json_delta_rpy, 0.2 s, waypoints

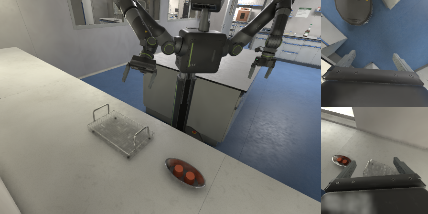R 498 -454 336, 74 -35 -58, -36 -93 11, 110. L 311 320 280, 0 0 -100, 0 100 0, 110. Camera 1136 -469 639, -81 16 -56, 16 99 6

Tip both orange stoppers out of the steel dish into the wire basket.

{"right": {"position": {"x": 18.7, "y": 5.4, "z": -31.8}, "rotation": {"roll": 0.2, "pitch": -3.1, "yaw": 9.0}}, "left": {"position": {"x": 0.0, "y": -0.4, "z": -0.1}}}
